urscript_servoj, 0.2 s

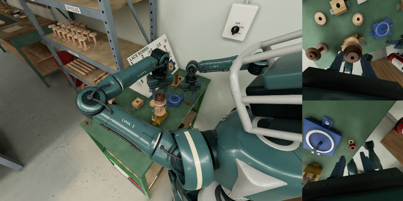R joints 100 6 -112 73 -60 80 -116, 457 6 58, -25 2 -97, -9 -100 0, 42. L joints 123 53 -105 115 -67 92 67, 391 215 210, 1 0 -100, 12 -99 1, 48. Torso joints 364. Base. Camera -86 329 711, 66 -10 -74, -19 -98 -4
servoj([1.7488, 0.1129, -1.9463, 1.2695, -1.0464, 1.4006, -2.0180]) # right
rq_move(157) # right
servoj([2.1509, 0.9233, -1.8311, 2.0013, -1.1780, 1.6132, 1.1617]) # left
rq_move(144) # left
set_torso([0.364])
set_base([0.000, 0.000, 0.0000])

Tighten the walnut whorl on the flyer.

servoj([2.1760, 0.9183, -1.8629, 1.9987, -1.1634, 1.5969, 1.6408]) # left
set_base([0.000, 0.000, 0.0002])
